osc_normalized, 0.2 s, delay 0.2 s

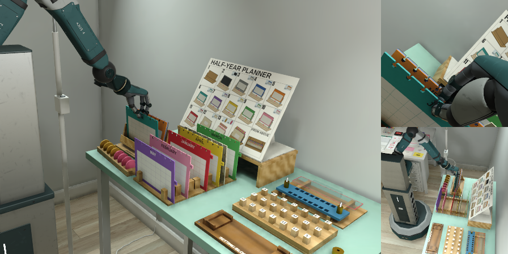R 90 -560 166, 1 -21 -98, 2 -98 21, 0, tips 15 41 123, 21 52 125, 4 52 125. Base. Camera -1022 166 603, 71 -62 -34, -65 -76 5

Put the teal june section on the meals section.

[0.002, -0.024, -0.017, 0.000, 0.000, 0.000, 1.00, 0.000, 0.000, 0.000, 0.000, 0.000, 0.000, 0.000, 0.000, 0.000, 0.000, 0.000, 0.000]
